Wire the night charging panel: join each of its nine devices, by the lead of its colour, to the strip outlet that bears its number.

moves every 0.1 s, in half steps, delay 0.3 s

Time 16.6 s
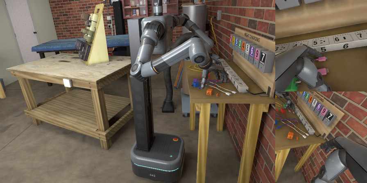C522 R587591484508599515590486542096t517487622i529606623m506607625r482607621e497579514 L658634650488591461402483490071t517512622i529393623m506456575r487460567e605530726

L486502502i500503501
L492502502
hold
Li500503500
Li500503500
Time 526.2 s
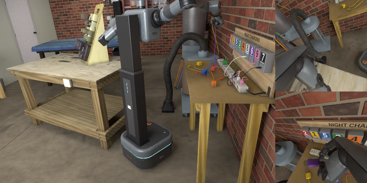C522 R656541671478564574593535497000t515538607i524550609m506545564r486543557e577492575 L458578799486598485406482470070t517513622i529396624m506456575r487460567e419560724

R510518453
R510518451
R509522454e488510493
R510526455e490512494
R510526457
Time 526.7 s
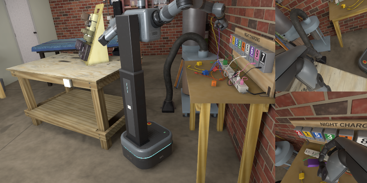C522 R659547658478564574593536497000t515538608i524551609m506545563r486543556e572492573 L458578799486598485406482470070t517513622i529396624m506456575r487460567e419560724

R509528458
R509528458497500499500
R509528458
R508528456
R509528458
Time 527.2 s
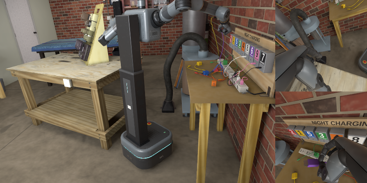C522 R662554647478564574593536497000t515538608i524551609m506545563r486543556e570494572 L458578799486598485406482470070t517513622i529396624m506456575r487460567e419560724

R509528460
R509526463
R506520471
R502512481
R501504493
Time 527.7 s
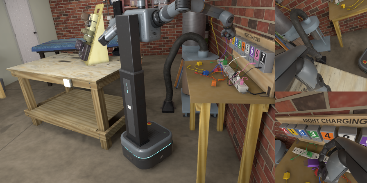C522 R664562634478564574594535497000t515538608i524551609m506545563r486543556e570496571 L458578799486598485406482470070t517513622i529396624m506456575r487460567e419560724

hold
R500500500
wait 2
Re496514495
Re491530491
Re491536491
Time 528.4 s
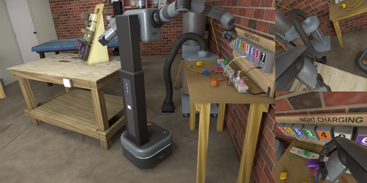C522 R665563632478564573594535497000t515538608i524551609m506545563r486543556e570497571 L458578799486598485406482470070t517513622i529396624m506456575r487460567e419560724

R500500500e492536493
Re493534495
Re491528495
hold
hold
